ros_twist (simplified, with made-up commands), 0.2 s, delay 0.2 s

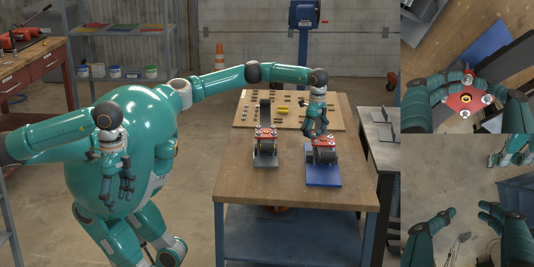R 267 -460 233, 0 0 -100, 0 100 0, 40, tips 0 -29 145, 12 28 146, -12 28 146. L 593 369 106, 0 0 -100, 50 87 0, 14, tips 0 17 130, 12 -14 131, -12 -14 131. Base. Camera 917 -1311 886, -40 82 -41, 91 42 -4

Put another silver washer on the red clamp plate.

right_twist: {linear: {x: 0.000, y: 0.000, z: 0.000}, angular: {x: 0.00, y: 0.00, z: 0.00}}
right_gripper: {position: 0.041}
right_thumb: {thumb_x: 0.000, thumb_y: 0.000, thumb_z: 0.000}
right_index: {index_x: 0.000, index_y: 0.000, index_z: 0.000}
right_middle: {middle_x: 0.000, middle_y: 0.000, middle_z: 0.000}
left_twist: {linear: {x: 0.000, y: 0.000, z: 0.000}, angular: {x: 0.00, y: 0.00, z: 0.00}}
left_gripper: {position: 0.022}
left_thumb: {thumb_x: 0.000, thumb_y: 0.000, thumb_z: 0.000}
left_index: {index_x: 0.000, index_y: -0.005, index_z: 0.000}
left_middle: {middle_x: 0.000, middle_y: -0.005, middle_z: 0.000}
cmd_vel: {linear: {x: 0.000, y: 0.000}, angular: {z: 0.00}}
